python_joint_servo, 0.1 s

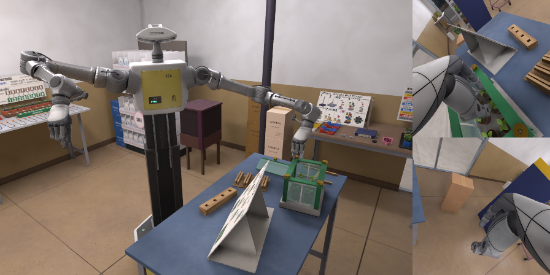R joints 51 109 -60 136 60 -54 72, 520 -454 440, 0 0 -100, 98 -21 0, 21, tips 14 24 134, 17 77 136, 7 47 80, -11 43 71. L joints 17 69 -9 75 101 -75 -65, 552 604 225, 0 1 -100, -56 83 0, 21, tips 14 -24 134, 16 -77 135, 7 -47 80, -11 -44 71. Torso joints 897. Base. Camera 1654 -230 851, -89 28 -37, 31 95 -2
right.servo_j([0.890, 1.903, -1.039, 2.373, 1.046, -0.939, 1.257])
right.gripper.move(0.021)
right.move_thumb(0.014, 0.024, 0.134)
right.move_index(0.017, 0.077, 0.136)
right.move_middle(0.007, 0.047, 0.080)
right.move_ring(-0.011, 0.043, 0.071)
left.servo_j([0.304, 1.196, -0.158, 1.313, 1.769, -1.314, -1.128])
left.gripper.move(0.021)
left.move_thumb(0.014, -0.024, 0.134)
left.move_index(0.016, -0.077, 0.135)
left.move_middle(0.007, -0.047, 0.080)
left.move_ring(-0.011, -0.044, 0.071)
torso.move(0.897)
base.move(0.000, 0.000, 0.000)

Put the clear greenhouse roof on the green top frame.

right.servo_j([0.890, 1.904, -1.039, 2.373, 1.046, -0.937, 1.257])
right.move_index(0.016, 0.077, 0.135)
left.servo_j([0.288, 1.208, -0.149, 1.336, 1.772, -1.303, -1.101])
left.move_thumb(0.015, -0.024, 0.134)
left.move_index(0.016, -0.077, 0.136)
left.move_ring(-0.011, -0.043, 0.071)
